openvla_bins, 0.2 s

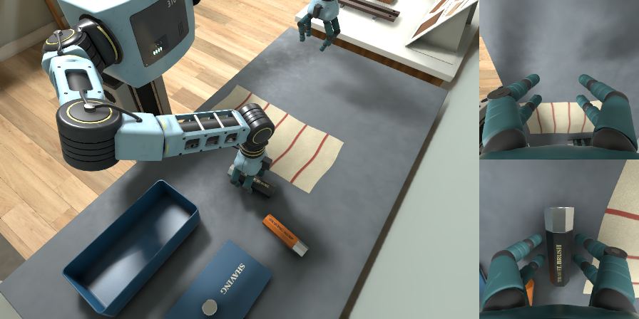R 28 50 793, -1 56 83, 54 -69 48, 47, tips 19 -33 131, 19 31 131, -19 31 131, -19 -31 131. L 239 -377 914, -1 56 83, 75 55 -36, 56, tips 19 36 131, 19 -36 131, -19 -36 131, -19 36 131. Base. Camera 718, 1 -56 -83

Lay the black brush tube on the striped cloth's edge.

128 129 130 128 128 128 110 128 127 128 128 131 128 128 131 128 128 125 128 128 128 128 128 128 128 129 128 128 128 128 128 128 128 128 128 128 128 128 128 128 128
